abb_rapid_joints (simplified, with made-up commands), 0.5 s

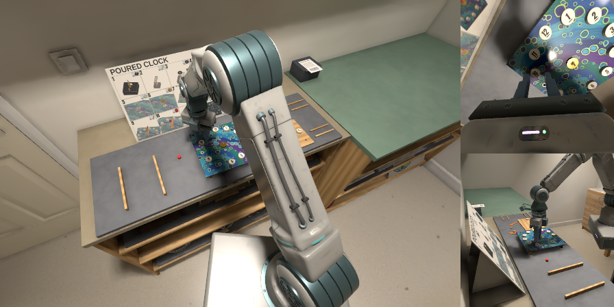R joints -38 38 -6 94 5 47 45, 519 304 89, 1 0 -100, -26 -97 0, 31. Torso joints 544. Base. Camera -3 156 696, 59 4 -80, 7 -100 0
MoveAbsJ [-37.8,38.3,-6.1,94.1,5.1,47.5,44.5], v10, fine, tool0;
g_MoveTo 31.3;
Set_torso [543.7];
Set_base [0.0,0.0,0.0];

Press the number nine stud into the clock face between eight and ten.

MoveAbsJ [-23.3,32.4,-3.1,102.2,2.6,45.5,14.6], v300, fine, tool0;
g_MoveTo 34.3;
